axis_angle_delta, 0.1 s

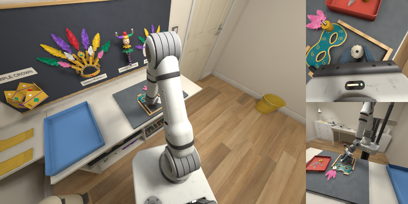R 553 -39 36, 53 -33 -78, -53 -85 0, 40. Camera -2 132 708, 62 -15 -77, -24 -97 0

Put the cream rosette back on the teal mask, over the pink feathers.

position: 0.0 0.0 0.4; rotation: 0.38 -0.92 -0.08 0.1; gripper: 3.4
